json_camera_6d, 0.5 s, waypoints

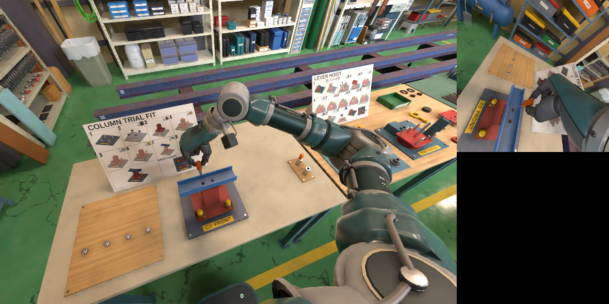R -92 32 525, -1 66 75, -100 6 -6, 3, tips 15 33 124, 16 57 126, 7 45 63, -10 42 57, -22 42 51. Base. Head -20 49. Camera 1558, 0 -65 -76
{"arm": {"position": [-0.092, 0.032, 0.525], "rotation": [0.091, 0.747, -0.659, -0.996, 0.065, -0.065], "gripper": 0.003, "thumb": [0.015, 0.033, 0.124], "index": [0.016, 0.057, 0.126], "middle": [0.007, 0.045, 0.063], "ring": [-0.010, 0.042, 0.057], "little": [-0.022, 0.042, 0.051]}, "base": [0.000, 0.000, 0.000], "head": [-0.349, 0.859]}

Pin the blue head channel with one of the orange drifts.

{"arm": {"position": [-0.091, 0.061, 0.560], "rotation": [0.090, 0.747, -0.658, -0.996, 0.063, -0.065], "gripper": 0.000, "thumb": [0.017, 0.049, 0.119], "index": [0.019, 0.040, 0.119], "middle": [0.007, 0.045, 0.063], "ring": [-0.010, 0.041, 0.057], "little": [-0.021, 0.041, 0.051]}, "base": [0.000, 0.000, 0.000], "head": [-0.349, 0.859]}
